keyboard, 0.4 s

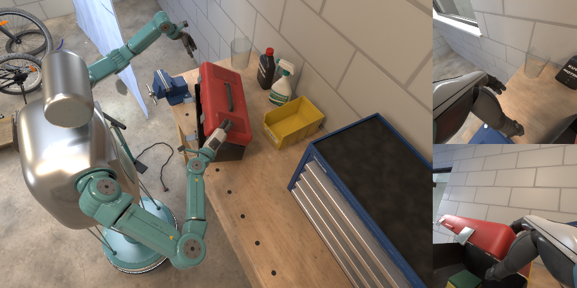R 10 928 678, 13 57 81, 68 -65 34, 85, tips 15 -4 124, 21 96 125, 4 96 126. L -117 923 1152, 47 82 -31, -7 -31 -95, 84, tips 15 3 124, 21 -96 125, 4 -96 125. Camera 2027, 0 84 55, 100 0 0

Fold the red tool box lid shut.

R> a22 f26 s4 k1 q11 l11 x2 thumb 1 1 0 L> x1
